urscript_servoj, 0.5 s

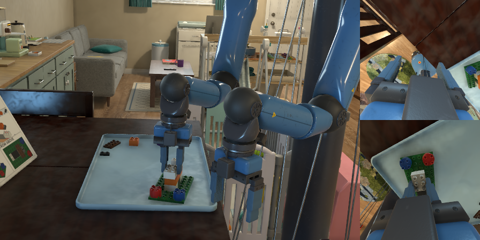R joints -21 13 93 0 -106 -18, 483 -61 75, 0 0 -100, 64 -77 0, 30. L joints 0 17 91 0 -109 0, 536 218 100, 0 0 -100, 0 -100 0, 94. Torso joints 843. Base. Camera 1182 783 547, -62 -73 -29, -77 64 4
servoj([-0.3660, 0.2231, 1.6282, 0.0013, -1.8528, -0.3221]) # right
rq_move(172) # right
servoj([0.0043, 0.3025, 1.5947, 0.0008, -1.8985, -0.0034]) # left
rq_move(0) # left
set_torso([0.843])
set_base([0.000, 0.000, 0.0000])

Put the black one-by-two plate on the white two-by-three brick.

servoj([-0.3672, 0.2233, 1.6254, -0.0003, -1.8493, -0.3210]) # right
rq_move(134) # right
set_base([0.000, 0.000, -0.0001])
